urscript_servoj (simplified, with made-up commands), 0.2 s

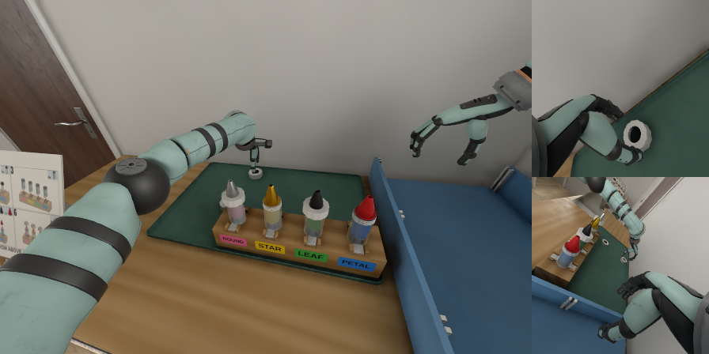R joints 98 60 -44 66 142 -109 0, 625 -213 1070, 0 1 -100, 36 93 0, 57, tips 13 4 104, 18 74 105, 3 74 105. L joints 106 39 -88 37 103 -66 53, 787 224 912, -1 0 -100, -99 -16 1, 58, tips 13 -4 105, 18 -74 105, 3 -75 105. Torso joints 148. Base. Head 14 21. Camera 224 22 1274, 79 23 -57, 24 -97 -6
right: servoj([1.7167, 1.0457, -0.7669, 1.1495, 2.4766, -1.8967, -0.0033])
right: rq_move(75)
right: set_thumb([0.013, 0.004, 0.104])
right: set_index([0.018, 0.074, 0.105])
right: set_middle([0.003, 0.074, 0.105])
left: servoj([1.8528, 0.6821, -1.5431, 0.6409, 1.7970, -1.1438, 0.9219])
left: rq_move(72)
left: set_thumb([0.013, -0.004, 0.105])
left: set_index([0.018, -0.074, 0.105])
left: set_middle([0.003, -0.075, 0.105])
set_torso([0.148])
set_base([0.000, 0.000, 0.0000])
set_head([0.2484, 0.3607])

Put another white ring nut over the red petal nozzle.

right: servoj([1.7186, 1.0454, -0.7690, 1.1503, 2.4724, -1.8960, -0.0005])
left: servoj([1.8349, 0.6501, -1.5446, 0.5917, 1.7809, -1.1202, 0.9143])
set_base([0.000, 0.000, 0.0001])
set_head([0.2474, 0.3592])
